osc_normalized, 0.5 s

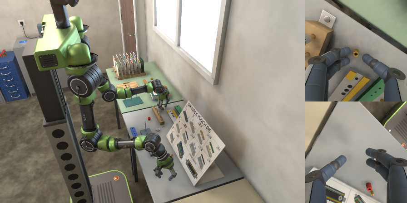R 384 -431 892, 0 0 -100, -71 70 0, 38, tips 0 -28 146, 12 27 147, -12 27 147. L 615 226 842, 0 0 -100, 90 44 0, 23, tips 0 21 145, 12 -19 146, -12 -19 146. Base. Camera 104 -1169 1935, 24 78 -57, 95 -30 -2

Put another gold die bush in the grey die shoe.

[0.000, 0.000, 0.000, 0.000, 0.000, 0.000, 0.39, 0.000, 0.000, 0.000, 0.000, 0.000, 0.000, 0.000, 0.000, 0.000, 0.000, 0.000, 0.000, 0.001, 0.003, -0.001, 0.69, 0.000, -0.004, 0.012, 0.000, 0.015, -0.005, 0.000, -0.028, 0.001, 0.000, 0.000, 0.000]
